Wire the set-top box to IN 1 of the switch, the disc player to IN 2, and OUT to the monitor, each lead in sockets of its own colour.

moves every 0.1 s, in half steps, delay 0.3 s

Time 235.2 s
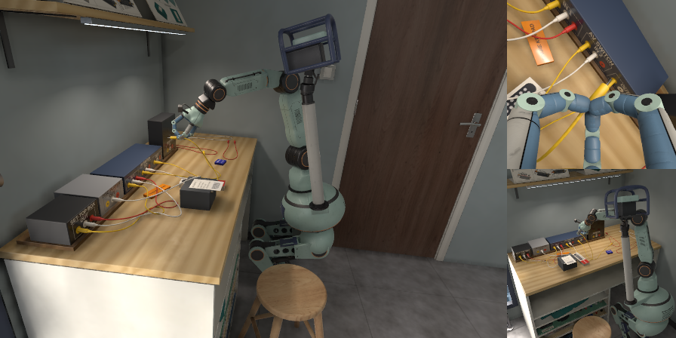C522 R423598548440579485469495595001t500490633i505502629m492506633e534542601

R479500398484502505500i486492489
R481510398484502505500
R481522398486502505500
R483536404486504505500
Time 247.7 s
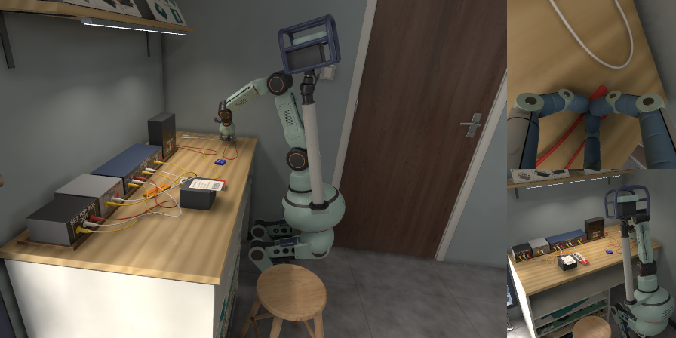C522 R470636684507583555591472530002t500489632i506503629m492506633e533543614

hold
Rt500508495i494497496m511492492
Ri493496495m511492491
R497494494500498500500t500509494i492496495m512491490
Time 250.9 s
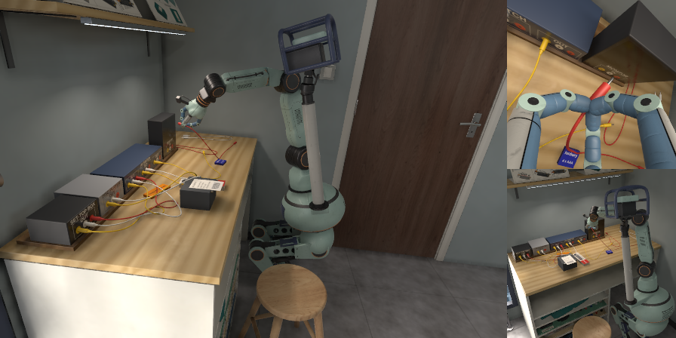C522 R423596580441577526518481597000t500491633i505503630m493506634e537541604

R469578439496476504500
R469576441496476504500
R469578441498476504500
R473574447498478504500
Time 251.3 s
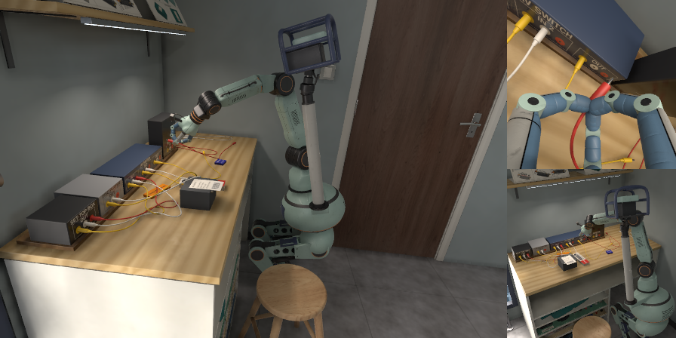C522 R415615564435575511498484599000t500491633i505503630m493506634e529544599

R476564458496480504500
R480550474496486502500
R485536493498490502500
R490522501t500512492i489494492m515489487
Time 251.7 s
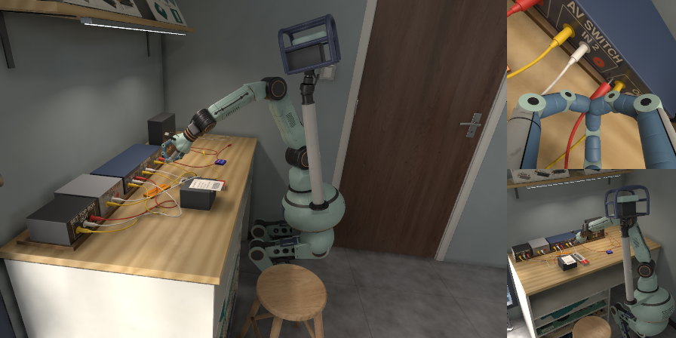C522 R409629553433574501485485598000t500491633i505503630m493506634e520549594

R496510502500496500500t500511492i490495492m514490487
R500502500500498500500
hold
hold
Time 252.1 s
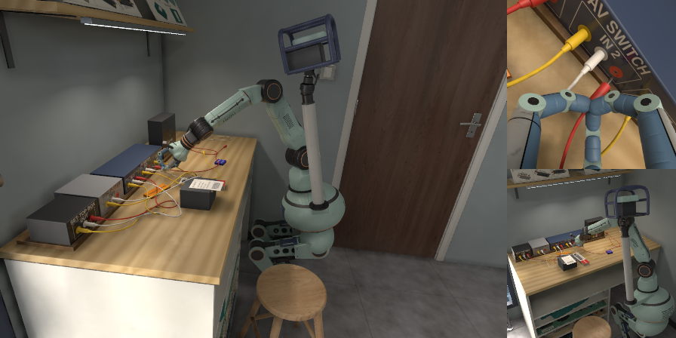C522 R407634552432574497480485597000t500491633i505503631m493506634e517551593

hold
R490498503499502494500
R484498503497504488500
R484500501
R486500501
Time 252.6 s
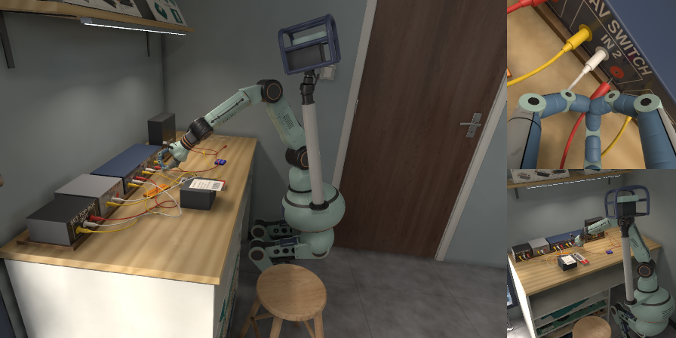C522 R407634552433574497480486597000t500491633i505503631m493506634e517551593

R488500501
R488500501
hold
Rt500512491i488493491m516489486
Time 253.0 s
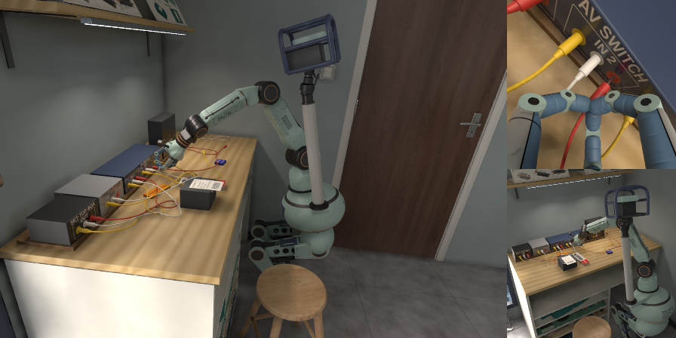C522 R403634553436577497481488597000t500491633i505503631m493506634e514553592

Rt500514490i487493489m517488484
Rt500515488i485492487m519487481
hold
R496498500500502496500
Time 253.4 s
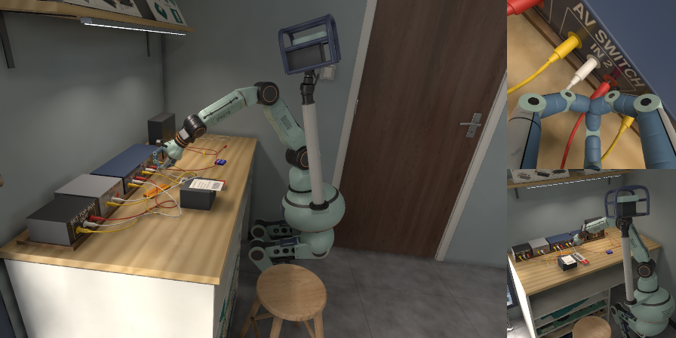C522 R402634553436577497481488597000t500491634i505503631m493506634e514553592

R492496499499504492500
R484498501499502494500
R478500502500500498500
R480500502
hold
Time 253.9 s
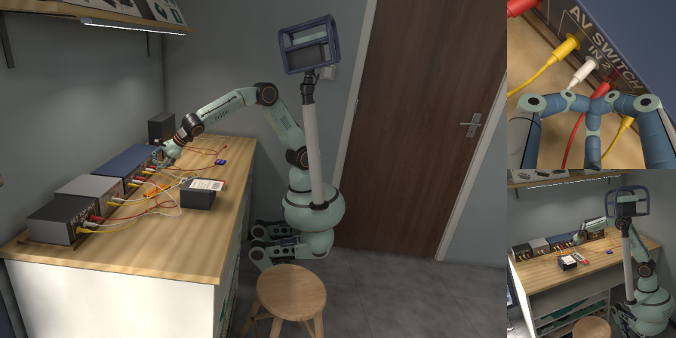C522 R401634552440580497481490598000t500491633i505503630m493506634e512555591

R498500500
R504500500
R504500500
Rt500513490i487493489m517488483
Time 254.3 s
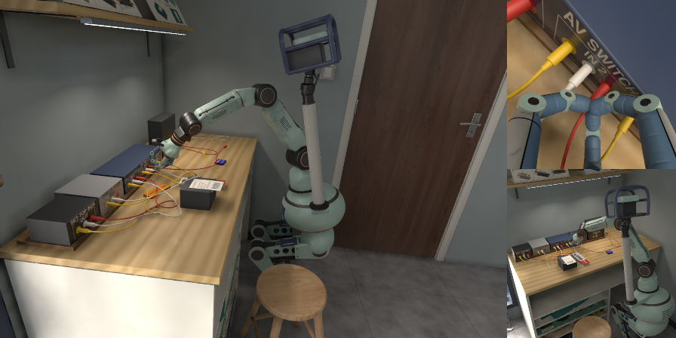C522 R400634553440580497481489598000t500491633i505503630m493506634e511555591

Rt500514489i486492488m518487482
Rt500515488i485492487m519487481
Ri486492487
Rt500508492i492496492m512491487
Rt500495499i505503499m498499495
R500500500t500486500i515509502m488505498
Rt500484501i515509503m486506499
Rt500486500m488506501
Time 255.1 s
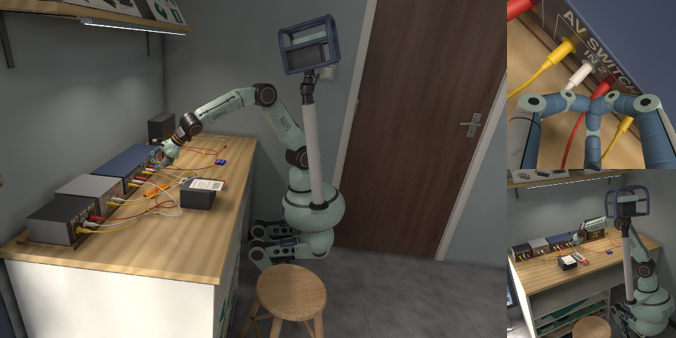C522 R400634553439580497482489598000t500491633i505503630m493506634e512555591

Rt500491499m494503501
Ri506503501
Ri506504501
Ri507504502
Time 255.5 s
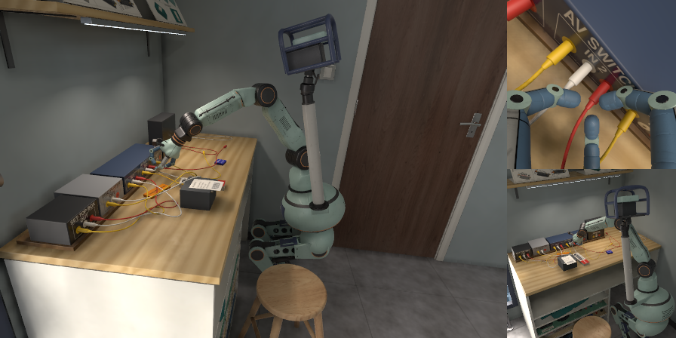C522 R401634553439580497482489598028t500475632i517510631m480512632e512555591

Rt500500501
Ri507504503
Rt500501502i507504503
Rt500501501i508504503
R498500500t500502501
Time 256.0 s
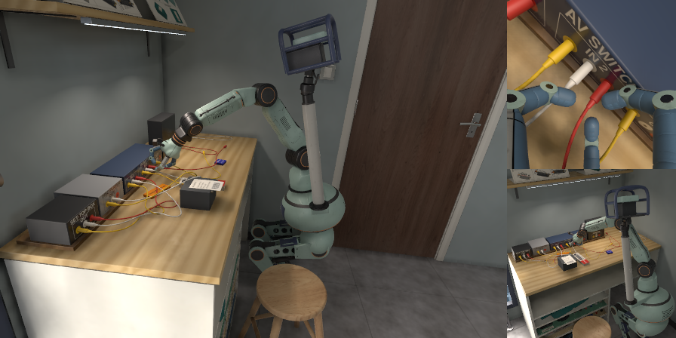C522 R401634553439579497482489598032t500473632i519511631m479512633e512555591

Ri507503503
R498498500t500501501i507503503
R500488502i507503503
R503480506t500501500
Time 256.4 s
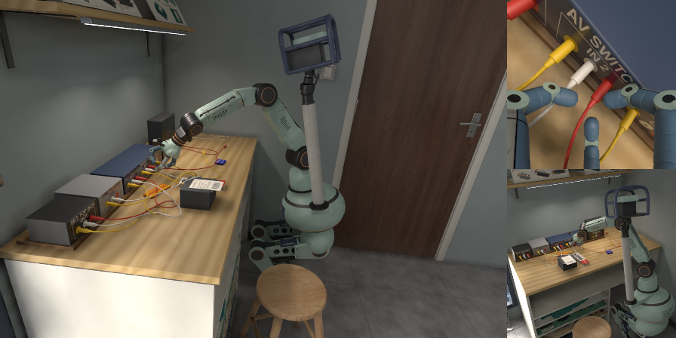C522 R401634553439579497482489598032t500475633i520512632m479512633e512555591

R513474517502504498500
R523476532504510498500i504501502
R542482552504516496500i497498499
R556486571506520497500i495497498
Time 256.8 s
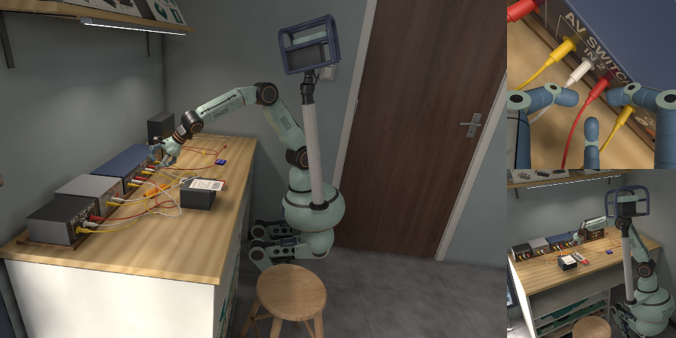C522 R402630555440580499483489598035t500476633i525514635m479512633e514553592

R563486580509524495500
R565486582509526495500
R565488582509526493500
R565488582509528493500
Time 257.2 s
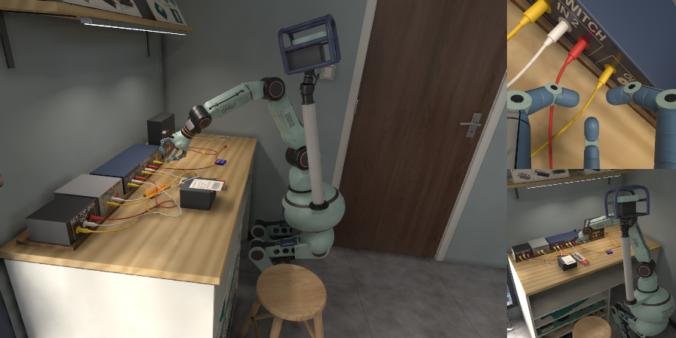C522 R413626569442581511497485599033t500476633i522512633m479512633e523547598

R567488582509528493500
R567488584509528493500
R563490586507528493500
R560494588507530493500
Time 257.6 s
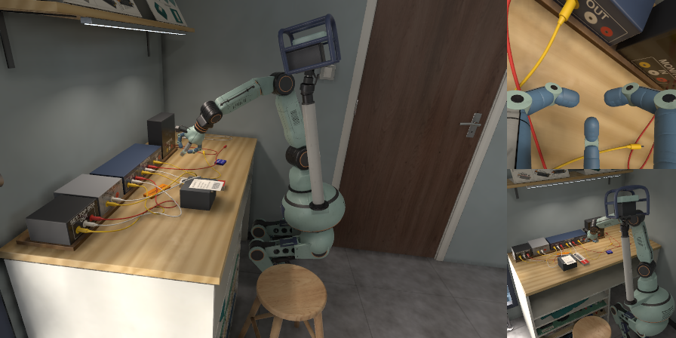C522 R428624587449582526515479597032t500476633i522512633m479512633e534542604

R556500587505532494500
R552508589505534494500
R550514593503536494500
R546520594502538496500
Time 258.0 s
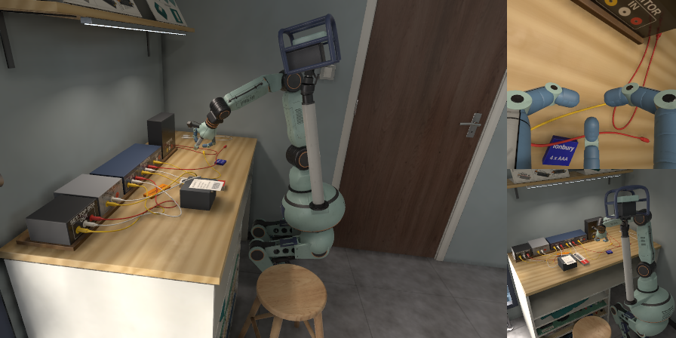C522 R442623607460583539535474590032t500476633i522512633m479512633e544539608

R542522596502540498500
R538526594502540500500
R538528596500542500500
R538526594500540498500
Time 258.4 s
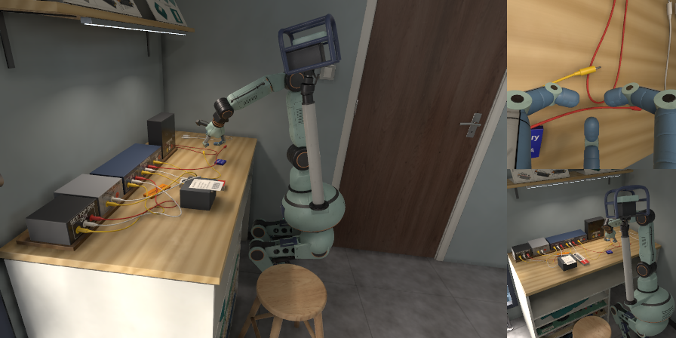C522 R453627630476583550561473574032t500476633i522512633m479512633e547538608

R534524587502538498500
R529522577502534500500
R525518562502526500500
R518512544502518500500
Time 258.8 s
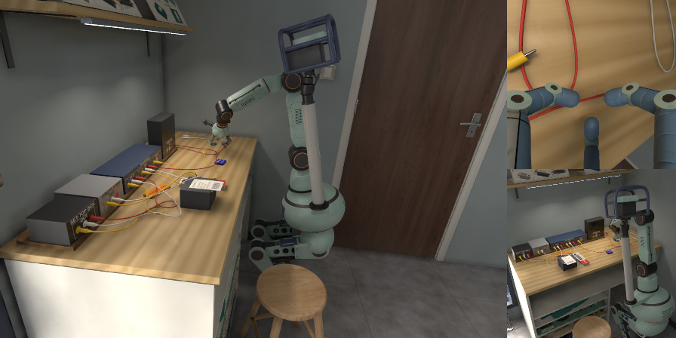C522 R461632648490583554578472556032t500476633i522512633m479512633e544539608

R508506521
R501502506500502500500
hold
hold
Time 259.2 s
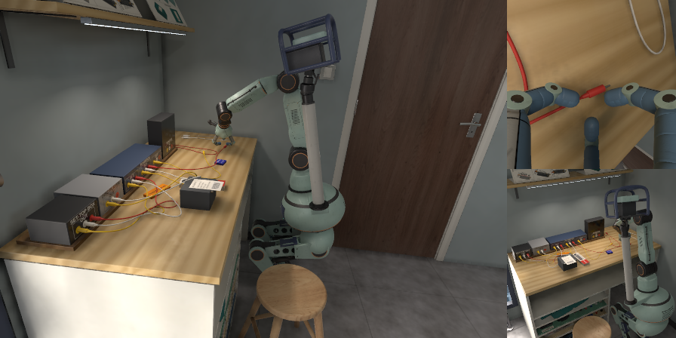C522 R465635658498583556585472544032t500476633i522512633m479512633e541540608

R499518508t500504500i495498500m504497500
R500534518
R500538518t500504500i495498500m504497500
R501530510t500504500i495497500m505498500
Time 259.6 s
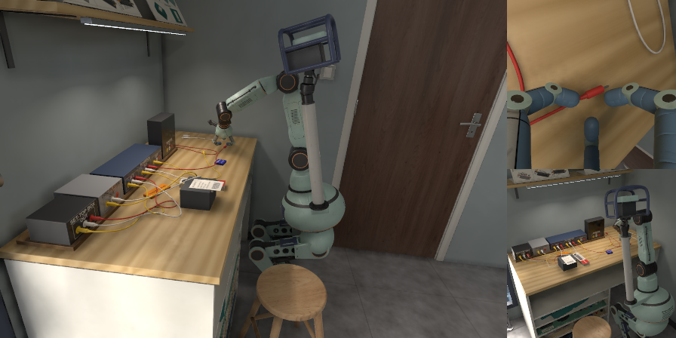C522 R465637659498583556585472545031t500477633i521511633m480512633e540540609

R502518502i495497500m505498500
R500510500t500504500i495497500m505498500
R502510500t500504500i495497500m504497500
Rt500504500i495497499m504497500
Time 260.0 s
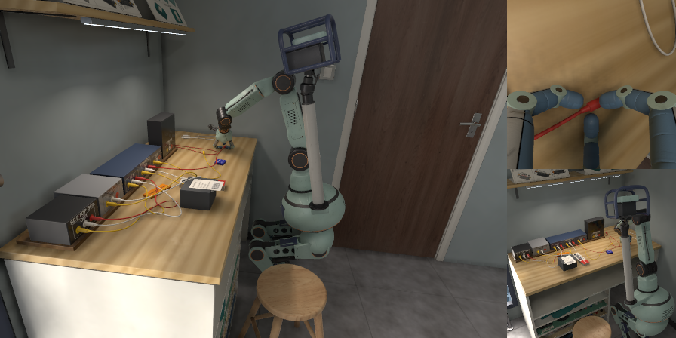C522 R465643661497583556585473545018t500483633i514508633m485509633e536541610

R502508502502500496500t500505500i499500499m500499500
Rt500504500
Rt500500499i498500499m501499499
R502506502500500500500t500502498i493497497m506496497
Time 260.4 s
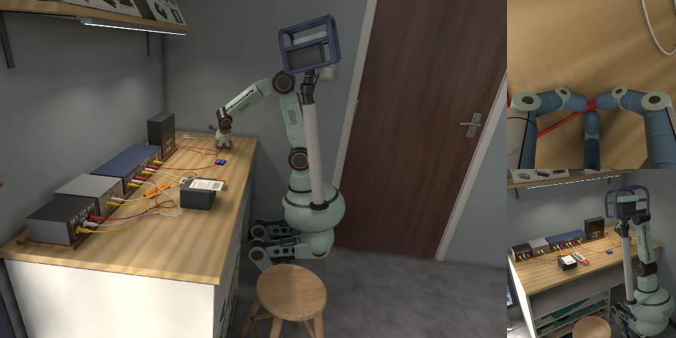C522 R465643661498583556585472544010t500488633i513506633m489507633e536541610

R502496502
R500486500i493497497
R498474498t500503498m506496496
R499468494t500504498i496498498m505496496
